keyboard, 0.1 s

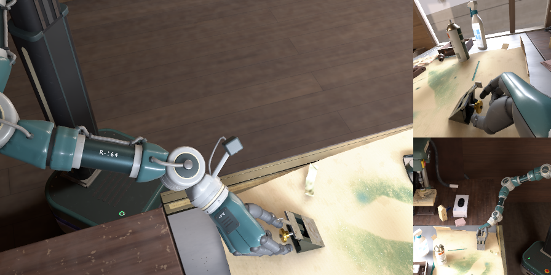R 144 773 380, 76 64 13, 23 -8 -97, 21, tips 15 22 124, 15 71 126, 7 43 70, -10 41 61, -22 40 55. Camera 810, 1 79 62, 100 -1 0

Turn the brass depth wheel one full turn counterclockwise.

> f1 i6 j1 x1 ring 0 -1 2
